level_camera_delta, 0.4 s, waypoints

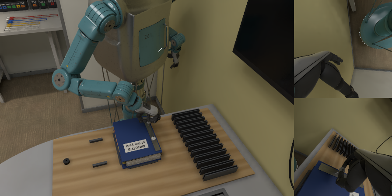R 22 748 684, 0 100 1, 100 0 2, 5, tips 18 32 106, 18 60 108, 7 44 63. L 151 806 1314, -53 59 61, -65 -75 15, 96, tips 15 12 123, 21 -106 124, 4 -106 125. Base. Camera 1592, 1 66 75, 100 -2 0

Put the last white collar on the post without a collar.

R500503503500500499495t500504498i501493497m500500500 L500500500500500500500 B500500500
